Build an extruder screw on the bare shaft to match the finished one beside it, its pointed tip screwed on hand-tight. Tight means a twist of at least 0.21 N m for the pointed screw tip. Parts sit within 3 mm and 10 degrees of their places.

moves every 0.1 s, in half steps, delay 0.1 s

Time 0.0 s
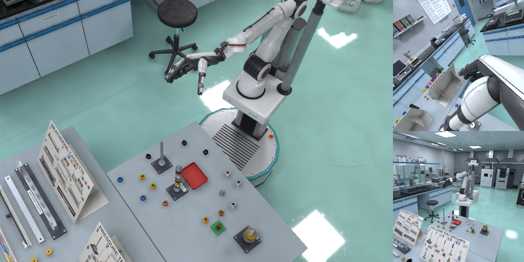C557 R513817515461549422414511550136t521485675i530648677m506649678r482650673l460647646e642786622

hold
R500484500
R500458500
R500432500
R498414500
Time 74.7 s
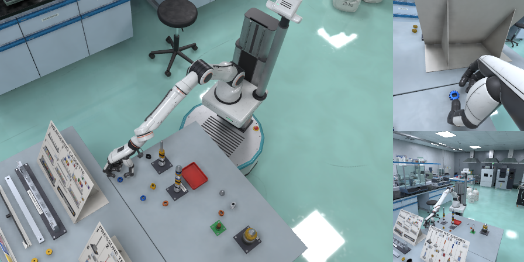C557 R437947459503590458400501493020t524537655i524596657m509562606r486557594l469556584e533845559

R500520492i501495500
Rt501502500i501495500
Ri501495500
Rt500502500i500495500
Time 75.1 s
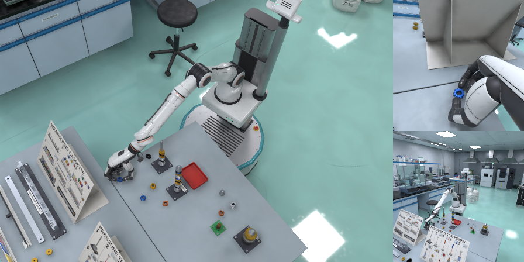C557 R436950458503590457400500494014t525541655i525590657m509562606r486557594l469556584e532847558

Rt500498500i500499500
Rt500502499i500497499m500500499r500500499
Rt500505498i501495497m500499495r500500496l501501496
Rt500508497i501493496
Rm500500495r500500496l501501496
Rt501509497i501492497m500500495r500500496l501501497
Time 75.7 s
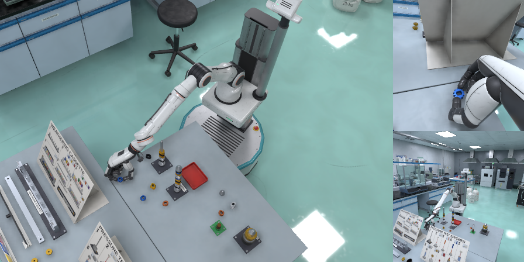C557 R436950458503590457400500494012t524541654i525588656m509561601r486557590l470557581e532847558

R502492501r500500496l501501497
R503470503t501508498m500500496r499501496l500501497
R504444507m500500496r499501496l500500497
R509422520m500500496r500501496l500501497
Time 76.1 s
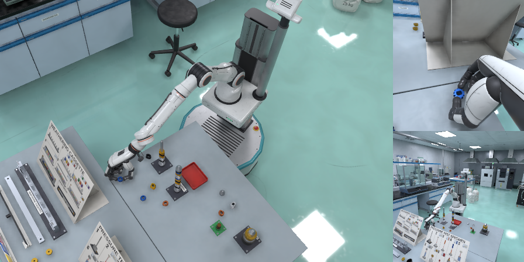C557 R437946458503590457400500494011t524542654i525588656m509561595r486558585l470558577e534844559

R517412535m500501496r500501496l500501497
R527414551
R532420562500502500500m500502498r499502498l500501498
R533422566
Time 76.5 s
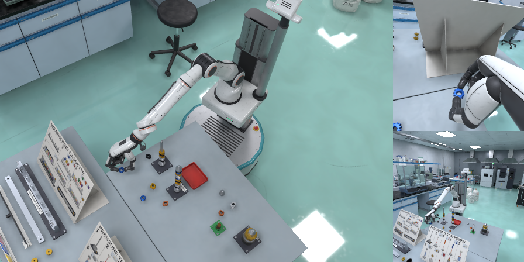C557 R440931464502590457400500494012t524542654i525588656m509562591r486558581l469559573e540835566

R535422565
R540424562501500498500m500501499r500502499
R544426561
R551428555503502497500
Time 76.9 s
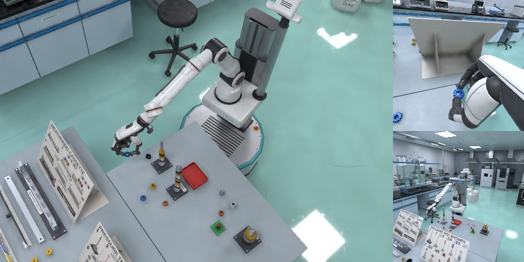C557 R447914478501590456400499496013t524542654i525588656m509564590r486560580l469560572e551822579

R560428551
R570432542
R577436534501500498500
R584442524501502498500
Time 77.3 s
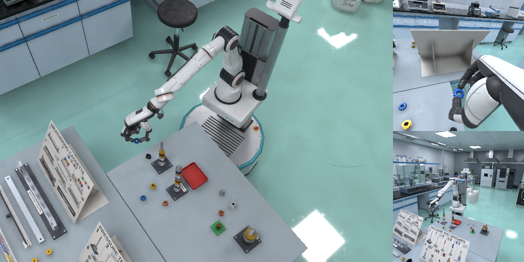C557 R460899489501590457400499497013t524542654i525588656m509564589r486561579l469560572e565814591

R591450516
R593454508
R587458501501500498500
R569472487
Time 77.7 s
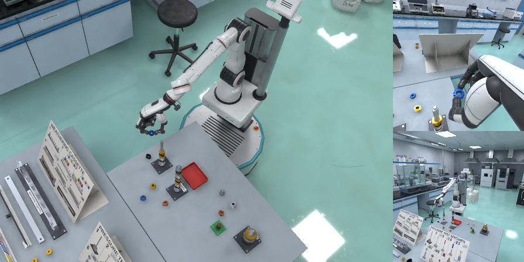C557 R479887493500590456400499499013t524542654i525588656m509564589r486561579l469560572e578811602

R546488476501500498500
R522498480
hold
hold
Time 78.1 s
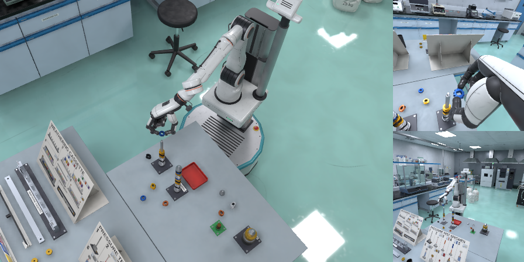C557 R489884489500590457400499500013t524542654i525588656m509564589r486561579l469560572e581811605

hold
R501502479501500498500
R500506459
R501518463
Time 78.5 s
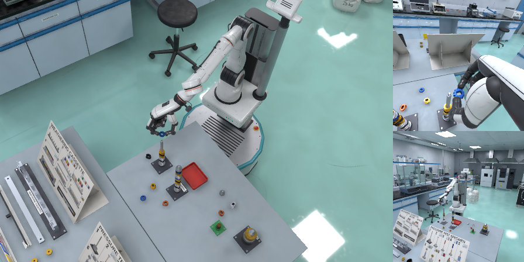C557 R489884488501590457400500500013t524542654i525588656m509564589r486561579l469560572e580811604

R499526482
R501530496
R500534500
R500546502
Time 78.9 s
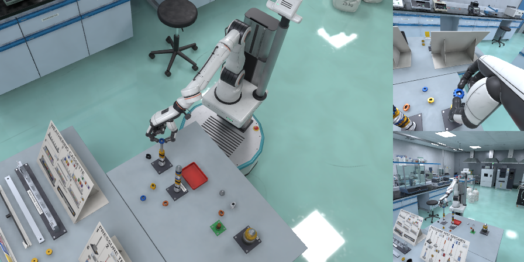C557 R489889482501591458400501500013t524542654i525588656m509564589r486561579l469560572e577811599

R500560502
R500572502
R502574501500502500500t501506498i501494498
R502556501t500502499i500498499
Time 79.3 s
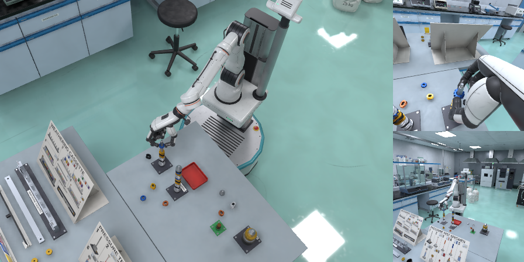C557 R489902482501591458400501499013t524542654i525588656m509564589r486561579l469560572e575812596

R500534502t500499500i500501500
R500516500t500498500
Rt500498500i500502500
Rt500498500i500502500
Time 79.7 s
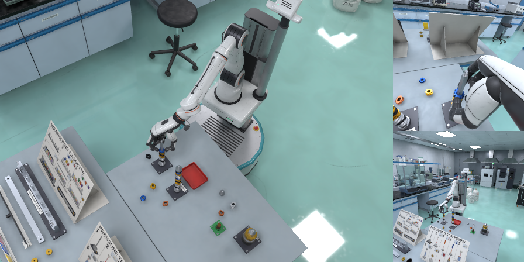C557 R489911482501591458400501500015t524541654i525589656m509564589r486561579l469560572e573812593

Rt500495500i499507500m500499502r500499502l500499502
Rt500493500i499509499m500499508
Rt500495500i499507500m500499508r500497508l500498505
Rt500498500m500500509r500498505l501497508
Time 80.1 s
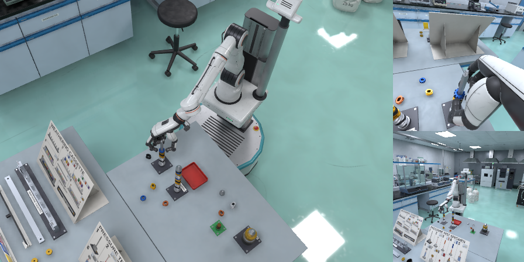C557 R489911482501591458400501500023t524535654i524596656m509563592r486560581l468559574e573812593

R500496508m500499508r500496506
R503490530500498500500m500499507r500497505l500500504
R513482552500496500500l501500502
R540482562500490500500r500500503l501500502
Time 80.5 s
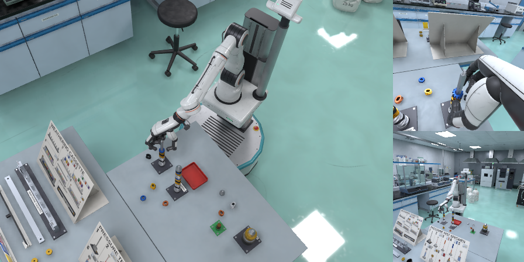C557 R489911485501591458400501500026t524533654i524599656m509562604r486556589l469556581e574812595

R570490557500484500500r500501502
R590502531500476500500r500501502l500499502
R599512500502470500500r500501502
R596518470501468498500
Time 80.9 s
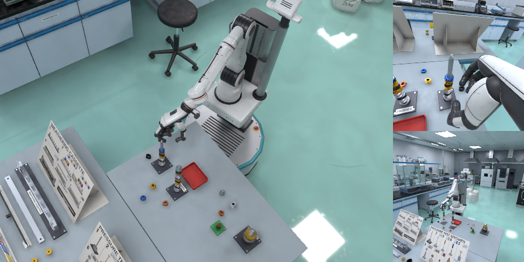C557 R503909495505591458401500488026t524533654i524599656m509562605r486556592l469556584e584810610

R590522448501466498500r500501501l501500500
R583524436500464498500
R579524429500462498500
R576524425500462498500
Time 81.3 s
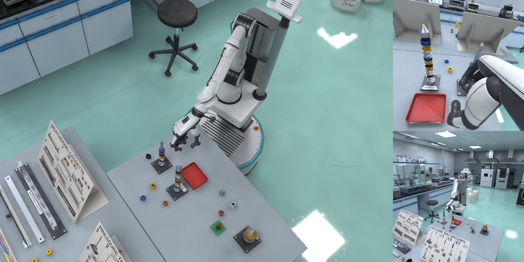C557 R523913486515591461407500464026t524533654i524599656m509562605r486557594l470555585e584810610

R573524422500464498500
R573524420498464499500
R573524420498464499500
R573524422498466499500
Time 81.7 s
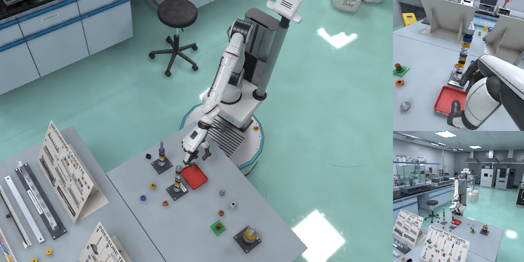C557 R539919470525591468420501441026t524533654i524599656m509562605r486557594l470555585e580811598

R571522422498466499500
R571520422498466499500
R573522420498466499500
R576522417498464499500
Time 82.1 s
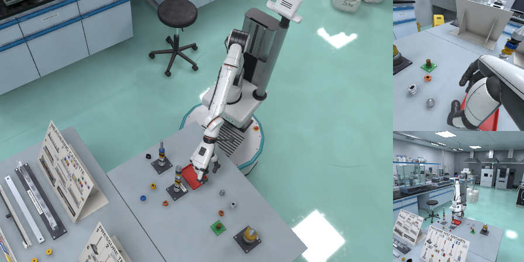C557 R556925451533592477440501420026t524533654i524599656m509562605r486557594l470555585e575816580

R577522419495464497500
R572528424495468497500
R569536429496472499500
R555542449498480499500
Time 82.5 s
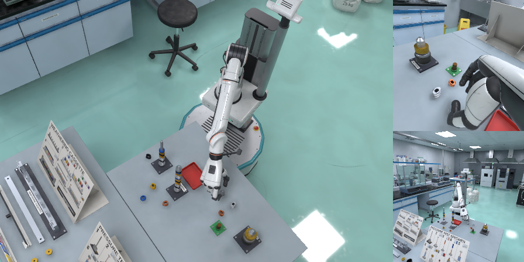C557 R570930437537591485460501409026t524533654i524599656m509562605r486557594l470555585e574821567

R538540470497490497500
R519524487
R507506496496500499500
R502498501
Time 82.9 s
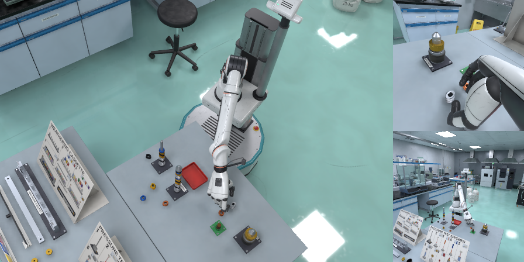C557 R579939429539591488469501405026t524533654i524599656m509562605r486557594l470555585e574827557

hold
R502502500t500502500i500499500
R510518498
R519538495t500503500i500498500
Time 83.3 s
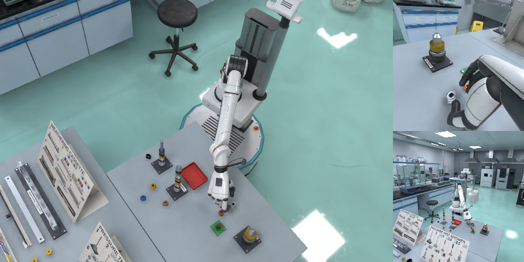C557 R579939429539591487469500405026t524534654i524599656m509562605r486557594l470555585e574828557

R521546495t501505500i501495500
R517538496
R512520499i500495500
Rt500502500i500495500
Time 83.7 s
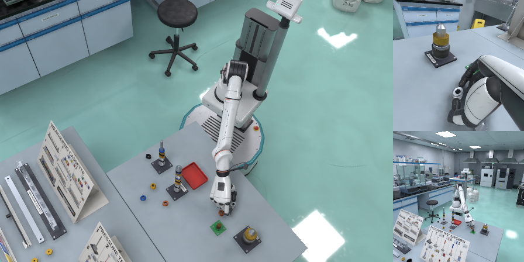C557 R583948427539591487469500405018t524539654i524595656m509562605r486557594l470555585e575831552

Ri501495500
Rt500502500i501495500
Rt500503500i501495500
Rt500499500i500499499
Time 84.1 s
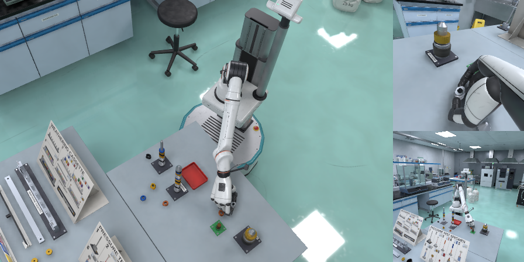C557 R584949427539591487469500405013t525541654i525589657m509562605r486557594l470555585e576831552

Rt500502499i500497498m500500498r500500498l500500498
Rt500506498i500494497m500499495r500500496l501500496
R499496502t501508497i501493497r500500496
R499474502t501509497i502492497m500500495r500500496l501501496
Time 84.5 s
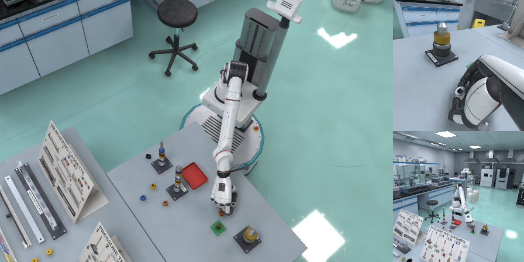C557 R584949427539591487469500405012t524542654i525587656m509561601r486557591l470555582e576831552

R495446505500502500500i501492497m500500495r500500496l501501496
R478426520500512500500r500500496
R459422535500522500500m500500496r499501496l500501497
R449432542500526500500m500500496r499501496l500501497
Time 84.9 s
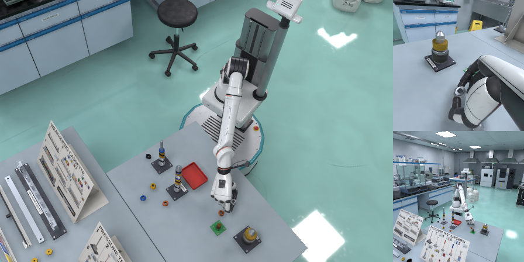C557 R582940429539591486465500406011t525542654i525587656m509561596r487557587l471556578e576827557

R447450544502528500500
R447460544502528500500m500501496r500501497l500501497
R447460542500528502500
R447460542500526502500
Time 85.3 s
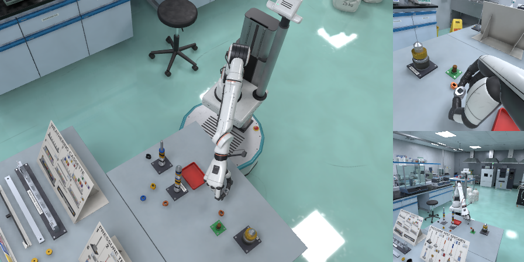C557 R571927437536590477446500416011t525542654i525587656m509562592r486558582l470558574e577819571

R445458545502528501500m500502499r499502498l500501499
R444456547502530501500
R438452549502532501500
R435450552502534501500r500502499
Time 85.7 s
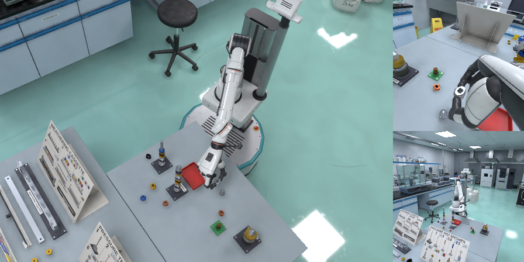C557 R557917447529590469427500432012t525542654i525587656m509564589r485560580l469559572e578814585

R433448554502536501500
R435448553502536501500
R435450552502536501500
R435450552502536501500
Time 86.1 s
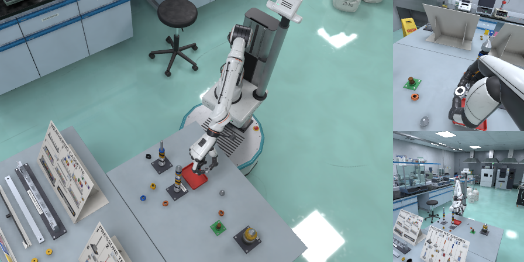C557 R542907458520591462412500453012t525542654i525587656m509564589r486561579l469559572e580811596

R433448554502538501500
R433448554502538501500
R435448552502536500500
R435450552502536500500
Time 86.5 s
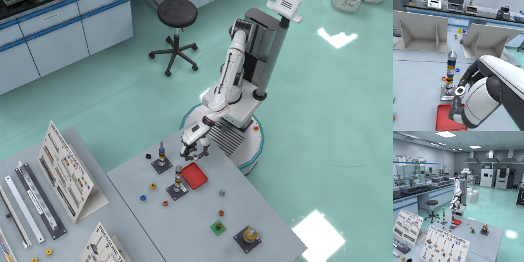C557 R527896469509591459402500480012t525542654i525587656m509564589r486561579l469559572e582811603

R435454552502536501500
R435456552502538501500
R434460550502536501500
R434462550502536501500
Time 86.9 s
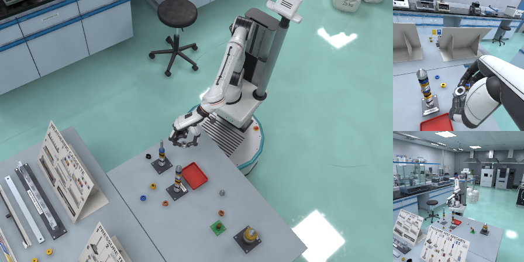C557 R514887479499591458400501503012t525542654i525587656m509564589r486561579l469559572e582810605

R434472550502538500500
R435486545502536500500
R439498530502532501500
R450508504502522501500
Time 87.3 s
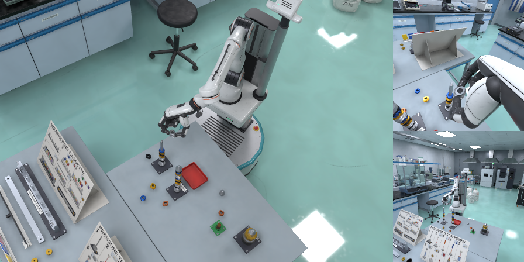C557 R500881489488591459405501530012t525542654i525587656m509564589r486561579l469559572e581811604

R467510490502512501500
hold
R498500500500502502500
hold
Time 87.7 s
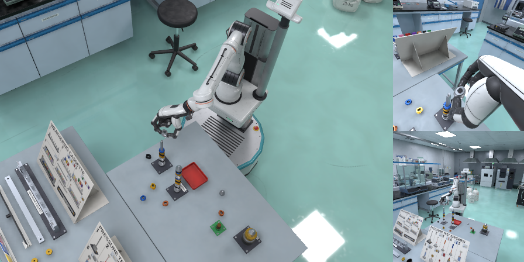C557 R492882489484591462408500540012t525542654i525587656m509564589r486561579l469559572e578811597

R500498502
R496500491
R487504474
R484512469
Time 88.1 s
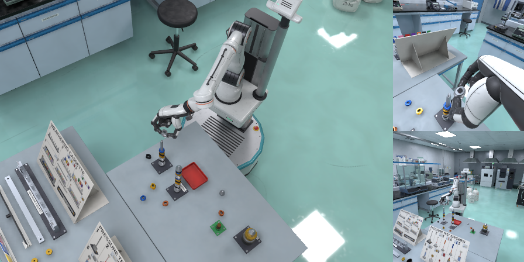C557 R491882487483591462408500540012t525542654i525587656m509564589r486561579l469559572e577812594

R488520478500502500500
R493526489
R499528496
R500536502
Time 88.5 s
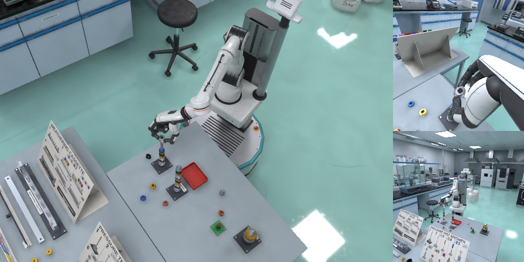C557 R489888482483591463409500541012t525542654i525587656m509564589r486561579l469559572e575813590

R501544504
R501556504
R500564502
R500560502t500504499i501496499
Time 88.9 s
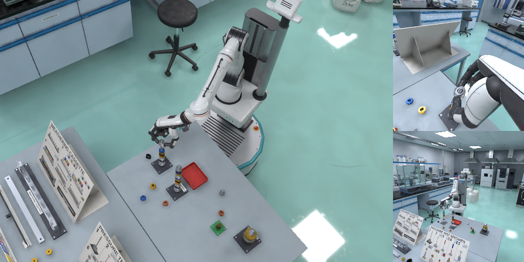C557 R489897482483591462409500541012t525542654i525587656m509564589r486561579l469559572e574813588

R500542502t501500500i500499500
R501520504t500499500i500501500
Rt500498500i500502500
R500500502t500498499i500502499
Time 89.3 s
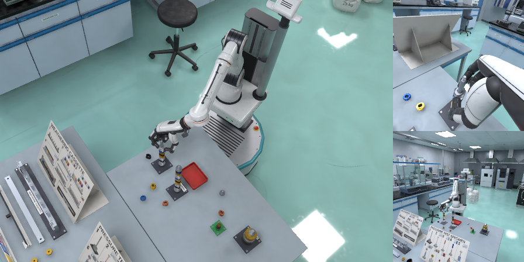C557 R489907483483591462409500541014t525541654i525588657m509564589r486561579l469559572e573814586

Rt500497500i500503500
R500498502t499492501i499509500m500498506r500498505l501498504
Rt499494501i499509500m500499508l500498504
Rt499497500m500500508r500496506l501497508
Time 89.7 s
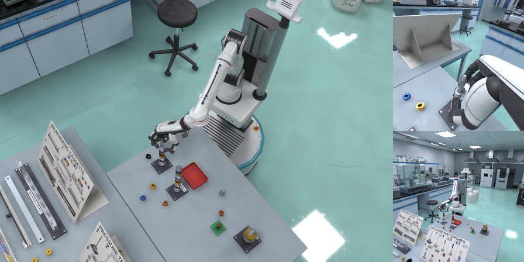C557 R489907483483591462409500541023t524535655i524596657m509563593r486559582l469558575e573814586

Rm499500508r500498507l500499505
R504494516m499499507r500499506l500500504
R510486539500498500500m500499506r500501505l501500502
R494480557500492500500r500500503l501500502
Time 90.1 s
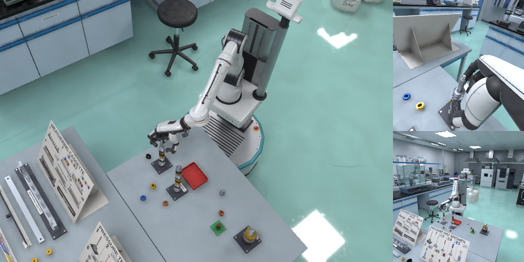C557 R489907483483591462409500541026t523534654i524599656m509562602r486557590l469556581e573814587

R456480563500486500500r500500503l501500502
R423488554500480500500l500500502
R403494541500474500500
R407500523500472500500l501499501
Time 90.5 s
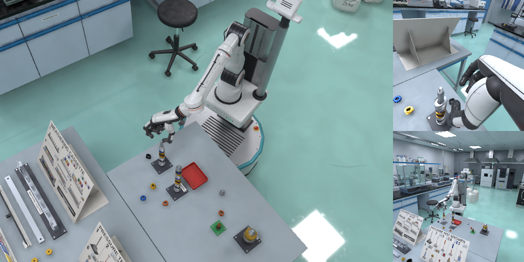C557 R481903495487591461405500531026t523534654i524599656m509562605r486557593l470556583e575812596

R423506507500468500500l501499501
R445510493500466502500
R462512487499466502500
R475512482499466502500
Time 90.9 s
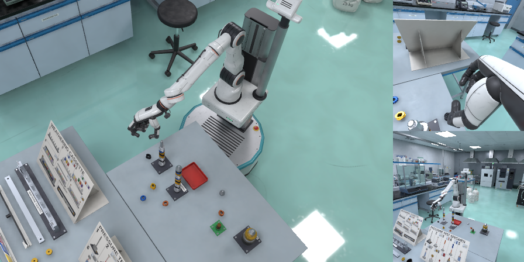C557 R464906496499591459400501504026t523534654i524600656m509562605r486557594l470555585e567813593

R484512479499468502500
R490512478498470500500
R494514475498470500500
R497516472498468500500
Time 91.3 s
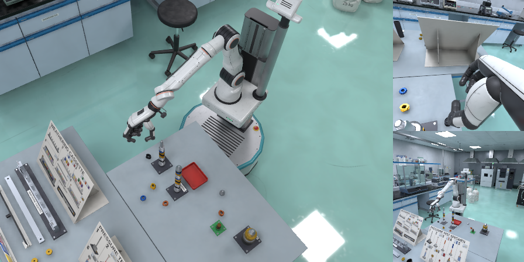C557 R462908492508591460402501483026t523534654i524600656m509562605r486557594l470555585e563815591

R500518469498466500500
R503518464496464501500
R509518461496464499500
R511518460498464499500
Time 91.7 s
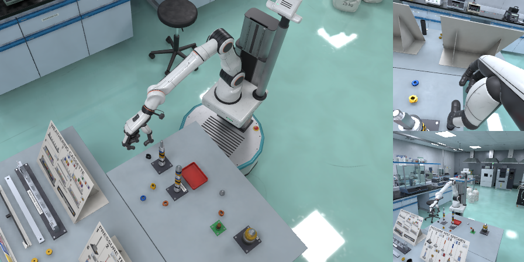C557 R462913485518591464411500455026t523534654i524600656m509562605r486557594l470555585e553819586

R513518460498464500500
R512518458496462499500
R514520457496462499500
R512520458498464499500
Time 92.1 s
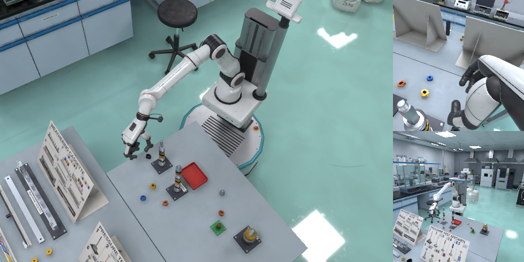C557 R464917477528591470426500432026t523534654i524600656m509562605r486557594l470555585e544825579

R516520459498464499500
R514520459498464499500
R514520457498464499500
R514520457500462498500
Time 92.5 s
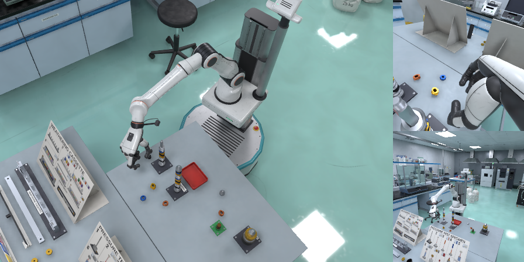C557 R467922468535591479447500415026t523534654i524600656m509562605r486557594l470555585e535834572

R516520457500464498500
R516520457498464499500
R516522457498464499500
R515524461500464498500
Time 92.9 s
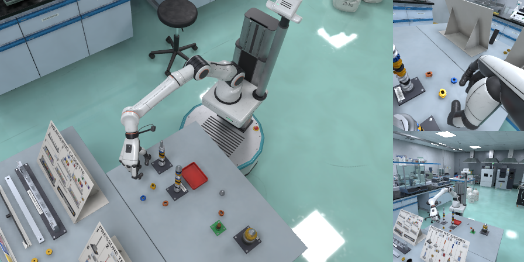C557 R470926460539591488470500405026t523534654i524600656m509562605r486557594l470555585e528845565

R516526465500468498500
R517530469498472499500
R517532471498476499500
R517538479500482498500
